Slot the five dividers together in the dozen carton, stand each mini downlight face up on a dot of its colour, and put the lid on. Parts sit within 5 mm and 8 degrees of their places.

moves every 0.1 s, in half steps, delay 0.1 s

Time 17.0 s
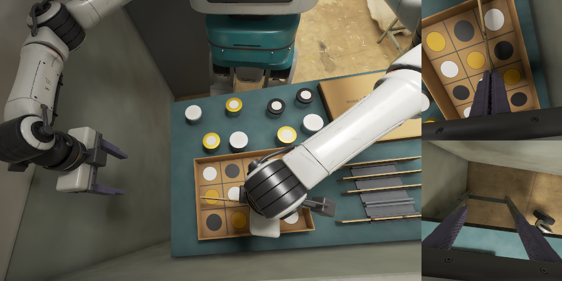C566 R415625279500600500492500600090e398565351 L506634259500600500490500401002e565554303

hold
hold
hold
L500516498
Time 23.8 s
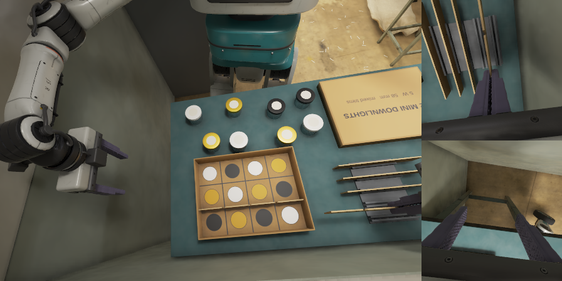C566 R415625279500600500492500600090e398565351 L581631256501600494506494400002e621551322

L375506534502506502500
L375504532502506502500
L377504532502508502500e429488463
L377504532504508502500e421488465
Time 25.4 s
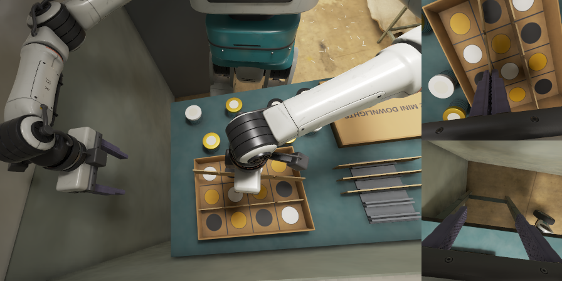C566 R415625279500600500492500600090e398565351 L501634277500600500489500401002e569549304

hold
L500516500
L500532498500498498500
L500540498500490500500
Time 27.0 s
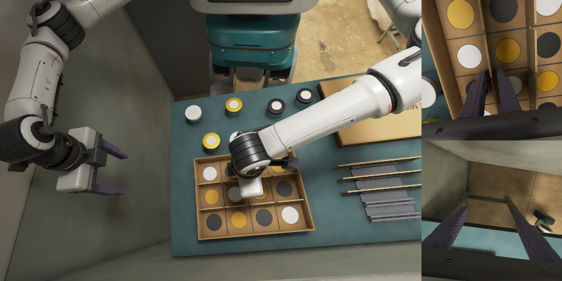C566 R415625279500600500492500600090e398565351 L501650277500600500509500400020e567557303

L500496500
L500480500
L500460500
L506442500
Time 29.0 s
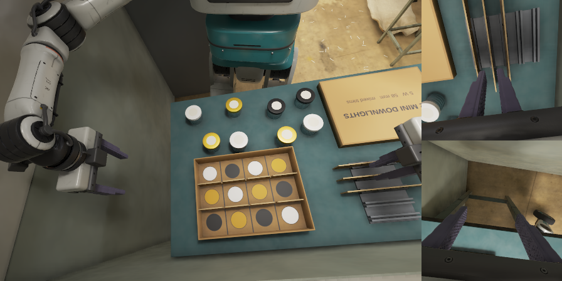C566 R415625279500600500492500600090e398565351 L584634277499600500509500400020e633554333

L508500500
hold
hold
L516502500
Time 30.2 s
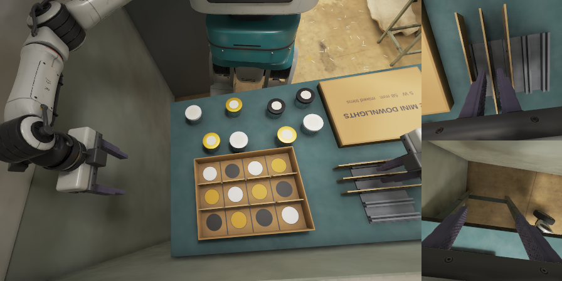C566 R415625279500600500492500600090e398565351 L595648277500600500508500400020e636560337

L500506500
hold
hold
hold
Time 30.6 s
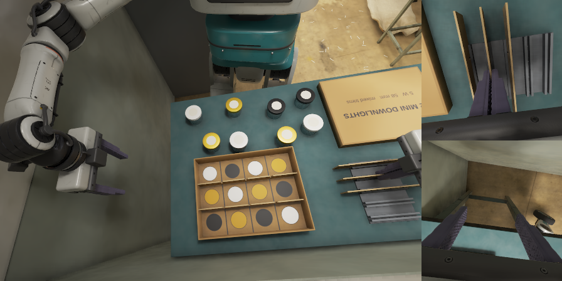C566 R415625279500600500492500600090e398565351 L595650277500600500509500400002e636560336

R502500500500500500473 L500496500
R510502498 L500482500
R522504494 L498462500
R536508491 L500440500
R548512489 L494426500500504500500
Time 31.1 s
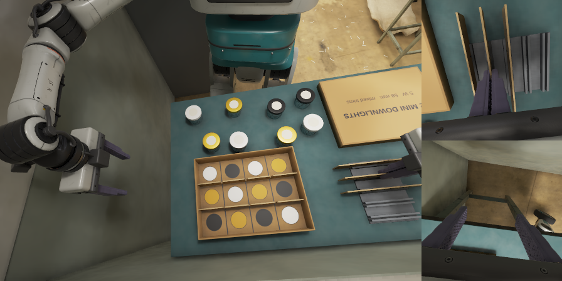C566 R418625278500600500492500600090e399565350 L595646277500600500509500400002e636560337

R562514487 L468434497500518500500
R572516485 L434454493500534500500
R578518483500498500500 L406478490500550498500
R580518481 L390496488500558498500
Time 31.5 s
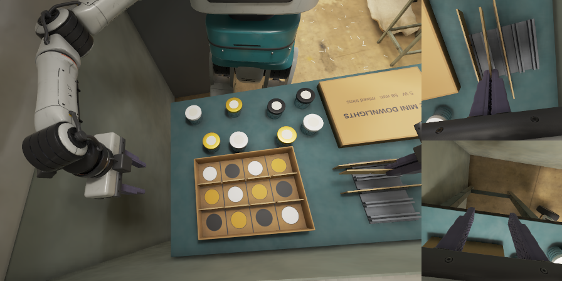C566 R431628275500600500492500600063e405567345 L588632277500600499495499400002e634556335

R582518481 L382504488500560500500
R582518481 L382506486500562502500e427482437
R582518483498500500500 L382506488500562502500e421482441
R580516483 L384504488500562502500
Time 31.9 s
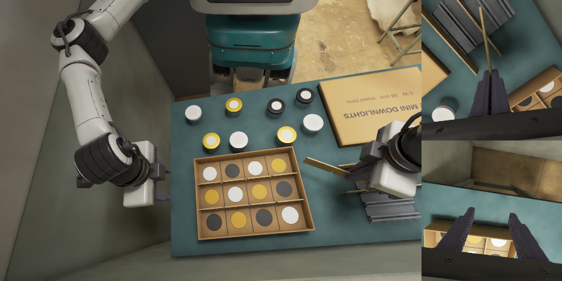C566 R449632271500600501491499600063e415569338 L563632274501600500451500413002e620552321

R578516483 L384504488500562502500
R574516483 L384506486500560502500
R562514485 L394506488500554502500
R550510489 L410504490498546502500
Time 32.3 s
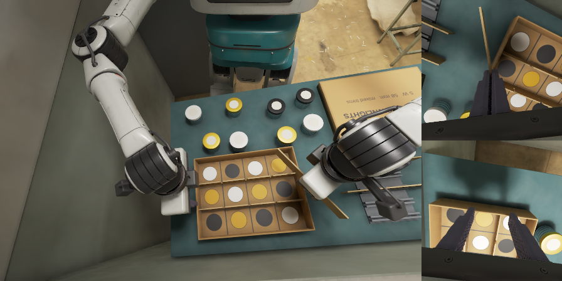C566 R466636268500600500491500600063e428570332 L537633271500600500417501444002e600552309

R538506491 L434502493498536502500
R526504494 L456502495498524500500
L478502498500512500500
R502502500 L494500500
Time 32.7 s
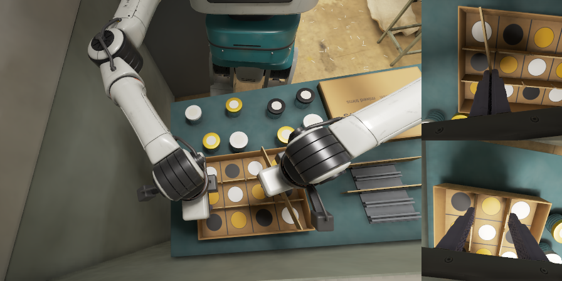C566 R474637266500600500491500600063e436571330 L521634270500600500405500469002e587553305

R500500500
hold
hold
hold
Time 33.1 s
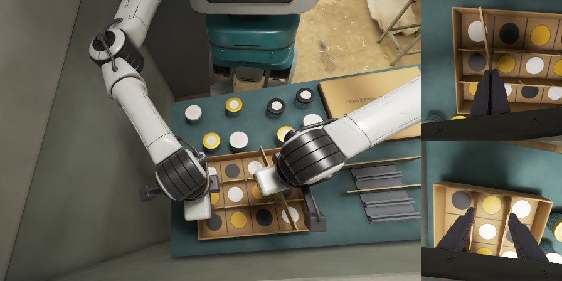C566 R475637266500600500491500600063e436571330 L521634270500600500404500471002e586554304

R500516500
R500532500
R500536502
R500530502 L500502500
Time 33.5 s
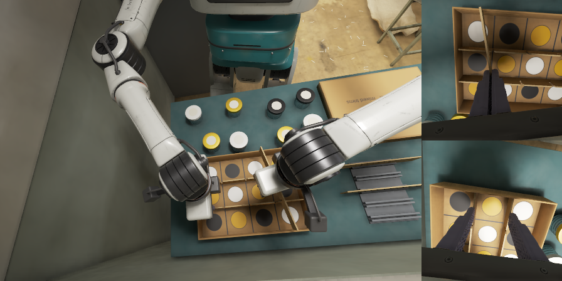C566 R475642266500600500491500600063e436572330 L521634269500600500404500471002e586553305

R500524500 L500512500
R500518500 L500522498
R500514500 L500520498500506500500e498502500
L500512498500514500500
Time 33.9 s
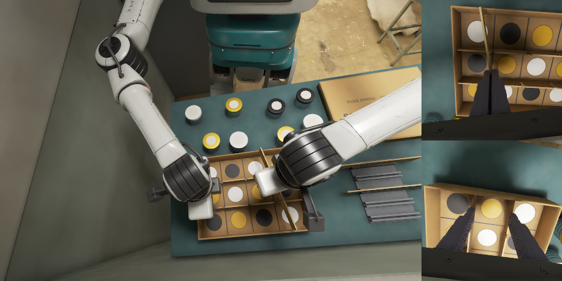C566 R475645266500600500491500600063e437574330 L521637270500600500404500471002e586555304

L498506500500520500500
L498508500500524500500
L500508498500520500500
L500508498500514500500
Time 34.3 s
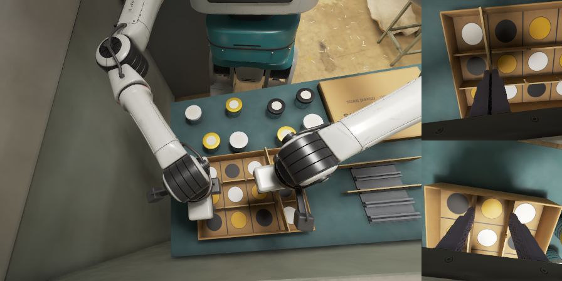C566 R475645265500600500491500600063e437575330 L521639270500600500401500486002e585555304

L500512498
L500518498500502500500
L500524498
L500528500
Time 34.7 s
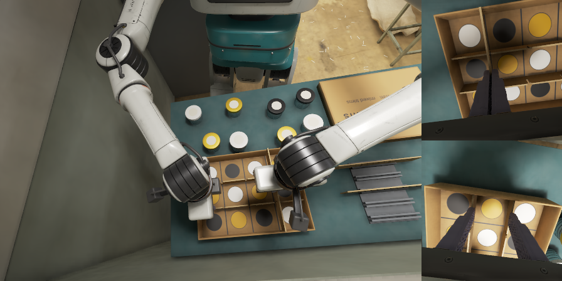C566 R475645265500600500491500600063e437575330 L521641269500600499400500491002e585557304

L500532502
L500534502
L498530500
L500528500
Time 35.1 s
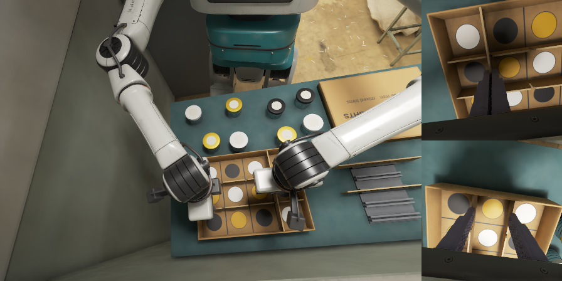C566 R475645265500600499491501600063e437575330 L521646269500600499400500491002e585559304

L500532502
L500524502
hold
hold
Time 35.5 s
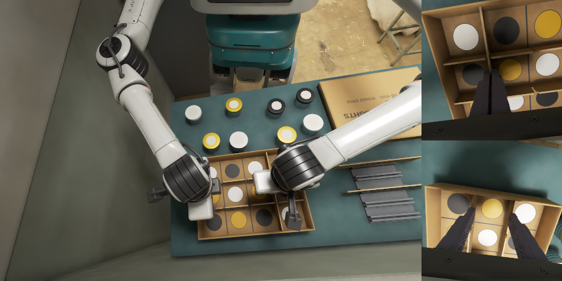C566 R475645265500600500491500600062e437575330 L521650269500600500400500491002e584561303

L500510500
hold
L500502498
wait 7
L500502498500500500518
hold
hold
hold
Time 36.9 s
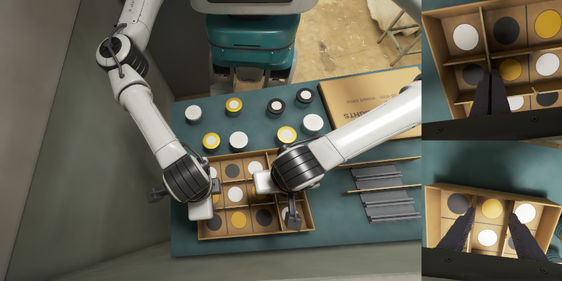C566 R475645265500600500491500600063e437575330 L521650269500600500400500491002e584562303

hold
R500502502 L500492500
R500486502 L498478502
R496462502 L500454502
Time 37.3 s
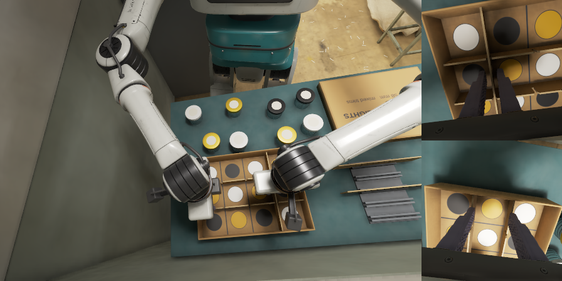C566 R475645266500600500491500600063e437575330 L521650269500600500400500491020e584561303

R490442502 L502432502500498500500
R474446506 L528434500500480500500
R454460511 L566450499500456500500
R428470515 L592470498502440500500
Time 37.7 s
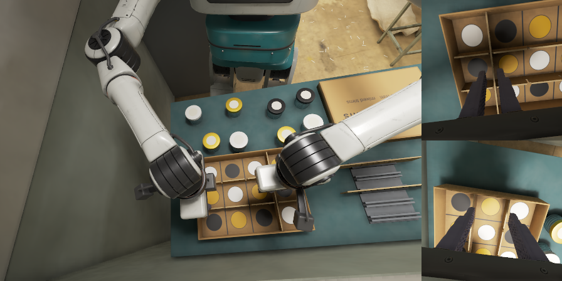C566 R472635266500600500491500600063e433570331 L523637269500600499401500485020e588555305

R406478522 L600488498502434500500
R392482524 L600498498502432500500e573490533
R386484526 L600500496500434500500
R386486526 L600500496500434498500
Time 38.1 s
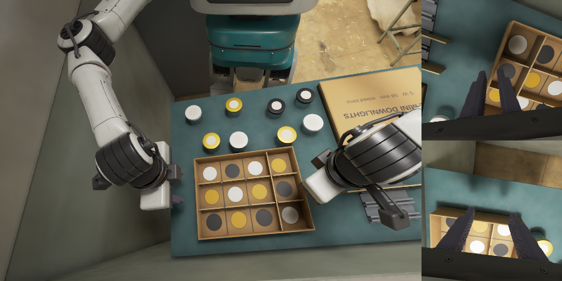C566 R453630270500600499491501600063e417567337 L544633269500600500420500441020e605552311

R386488526 L602502498500432498500
R392488524 L600502498500432500500
R404488522 L600500498502434500500
R426490517 L596500496502438498500
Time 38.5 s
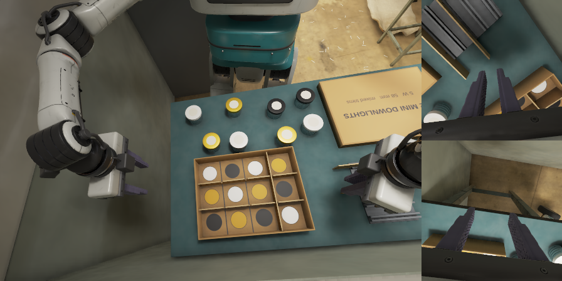C566 R428626276500600499491501600063e403566347 L566633268500600499459499409020e620554320

R448494511 L586502497500444498500
R470498507 L568502499500454500500
L548500499500468500500e516498518
R498500500 L528500498500482498500
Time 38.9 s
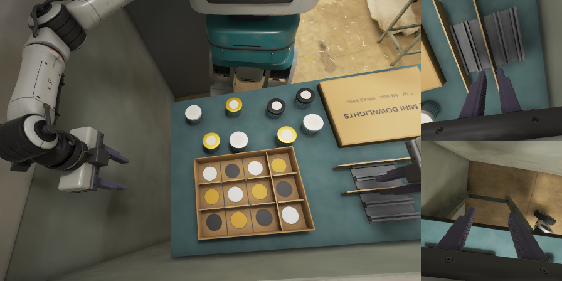C566 R416625279500600500491500600063e398566352 L585634268500600500501500400020e629556328

hold
hold
L502500502
L516502502
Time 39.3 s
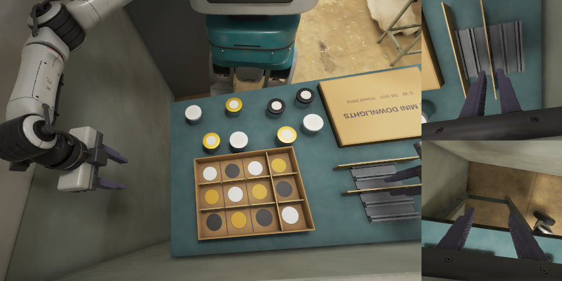C566 R415625279500600500491500600063e398566352 L588634268500600500509500400020e630555330

L532508503
L536526503
L528546502
L514556500
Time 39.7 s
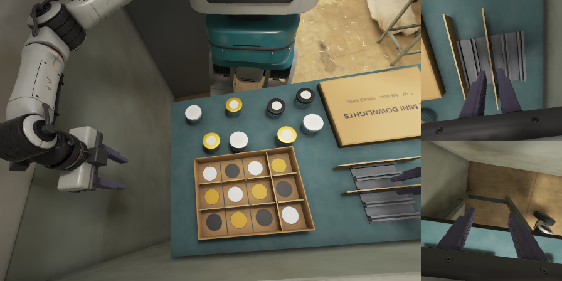C566 R416625279500600500491500600063e398566352 L595637269500600500509500400020e632557332

L504556500
L500546500
L500534500500500500480
L500516500
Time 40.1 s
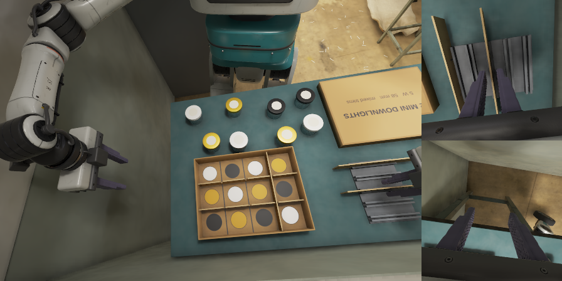C566 R416625279500600500491500600063e398566352 L596649269501600500508500400020e632560331

L500504500
hold
hold
hold
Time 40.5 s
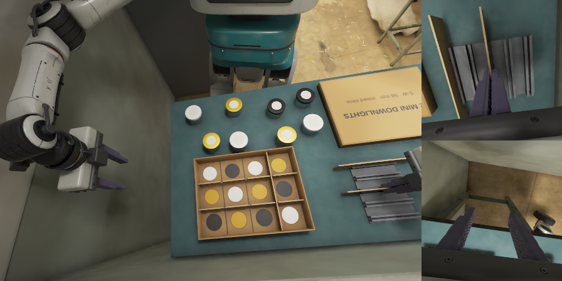C566 R416625279500600500491500600063e398566352 L596650269501600500508500400002e631561331

L500496500
L500480500
L498458500
L496434500
L490420500500504500500e502474508
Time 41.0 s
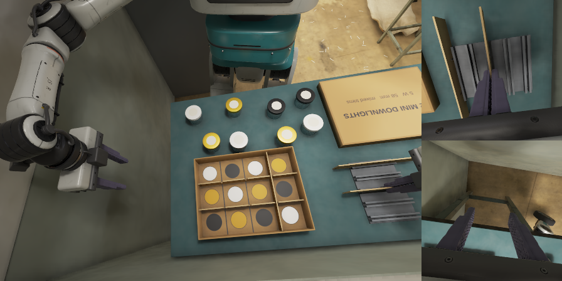C566 R416625279500600500491500600063e398566352 L596645268500600500508500400002e632560332

L456436499500516500500e486472488
L416462499500528500500e467476467
L388484498500538500500e451480451
L376496496500544500500e439484443
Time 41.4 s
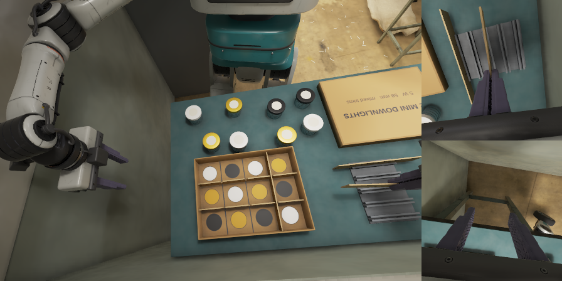C566 R416625279500600500491500600063e398566352 L586632268500600500497500400002e629555329

L374504498500544500500e429486441
L372504498500544502500e425490445
L372504498500544502500e417494447
L372504496500544502500e411498452
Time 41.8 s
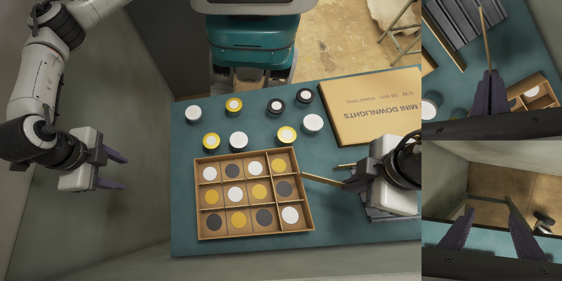C566 R416625279500600500491500600063e398566352 L558632268501600500464500407002e614552316

L372504496500544502500e405504456
L372504498500544502500e401504464
L374504498498544500500
L374504496498544500500
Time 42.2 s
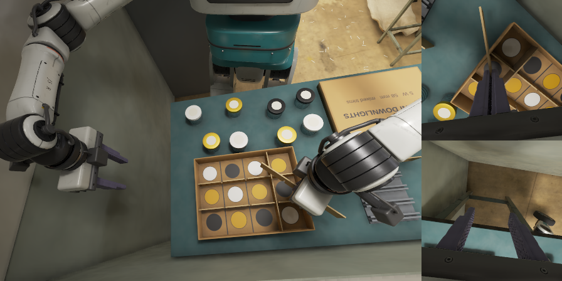C566 R416625279500600500491500600063e398566352 L530633267500600501435501424002e592552306

L374504496498544502500
L374504498500544502500
L382504498498542502500
R500500500 L396504498498536502500
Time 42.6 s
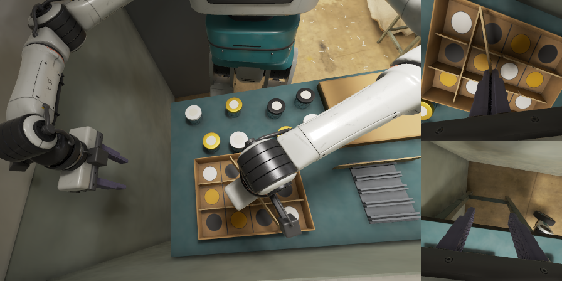C566 R416625279500600500491500600063e398566352 L502633267500600501413501450002e567556303

L424502495498526500500
L450500497498518500500
L476500498
L494500498
